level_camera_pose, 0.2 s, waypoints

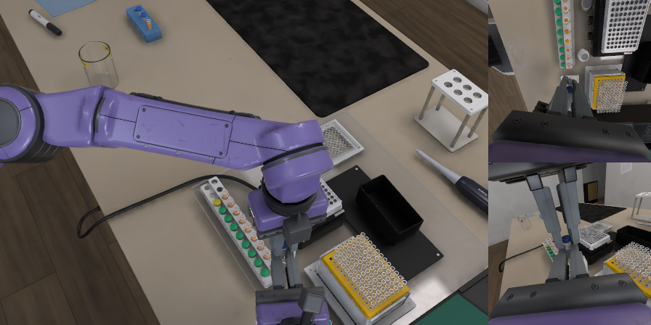R 52 676 333, -7 18 98, 100 0 7, 10. L 52 640 338, 0 100 0, 95 0 30, 13. Camera 806, -1 80 60, 100 1 0
R513669333493518598600500507010 L513660334500600500595500530013

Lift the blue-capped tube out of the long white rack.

R513669333493518598600500507006 L513660334500600500563500578008
